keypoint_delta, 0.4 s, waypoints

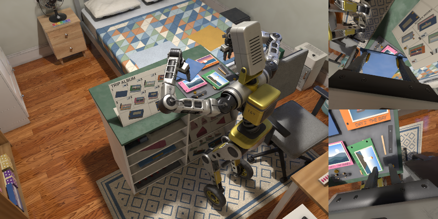R 421 1247 1601, 1 100 0, 86 0 51, 30. L 75 1092 1250, 19 94 28, -81 -1 58, 86. Base. Camera 2245, -2 75 66, 100 3 0

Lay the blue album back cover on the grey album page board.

R517624572494500509502501494 L500500500509500493491499506 B500500500
